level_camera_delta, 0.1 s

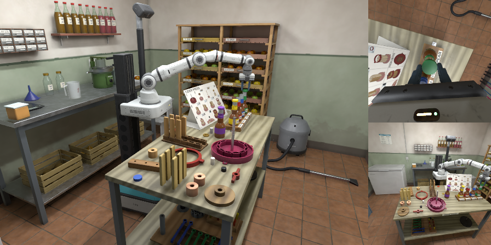R 481 415 1838, 1 99 14, 99 0 -10, 39. Base. Camera 647, 0 35 93, 100 0 0

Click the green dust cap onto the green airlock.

R499511502500500500494 B500500500
